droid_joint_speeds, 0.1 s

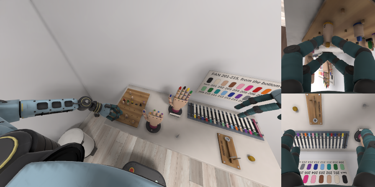R joints 114 72 -94 109 103 -105 -51, 419 -328 316, 0 0 -100, 0 100 0, 112, tips 19 -66 131, 19 66 131, -19 66 131, -19 -66 131. L joints 87 94 -127 119 -57 25 17, 376 265 57, 35 -62 -70, 87 49 0, 10, tips 19 12 129, 19 -14 131, -19 -5 131, -19 4 131. Torso joints 719. Base. Camera 127 26 617, 63 22 -75, 33 -94 0

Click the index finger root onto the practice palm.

[0.00, 0.00, 0.00, 0.00, 0.00, 0.00, 0.00, 0.00, 0.000, 0.000, 0.000, 0.000, 0.000, 0.000, 0.000, 0.000, 0.000, 0.000, 0.000, 0.000, 0.04, 0.25, 0.40, 0.39, -0.61, 0.31, 0.82, 1.00, 0.000, 0.000, 0.000, 0.000, 0.010, -0.015, 0.000, 0.005, -0.015, 0.000, -0.005, -0.015, 0.000, 0.000, 0.000, 0.00]
